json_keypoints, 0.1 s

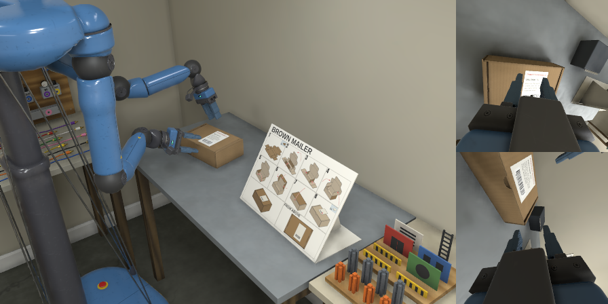R 485 -130 928, 86 -36 -36, 38 -1 92, 45. L 678 -31 949, 16 -34 -93, -3 -94 34, 39. Base. Camera -530 -1438 1803, 59 65 -49, 72 -69 -6
{"right": {"points": [381.8, -86.4, 970.6, 472.7, -129.4, 897.4, 497.7, -130.0, 957.9]}, "left": {"points": [658.6, 9.5, 1060.6, 676.7, -58.9, 959.2, 678.4, -3.5, 939.3]}, "base": [0.0, 0.0, 0.000]}

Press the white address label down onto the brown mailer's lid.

{"right": {"points": [381.8, -86.9, 970.0, 469.9, -129.8, 890.1, 500.3, -130.5, 963.9]}, "left": {"points": [660.0, 44.3, 1084.1, 677.5, -33.9, 986.3, 679.9, 41.1, 959.3]}}
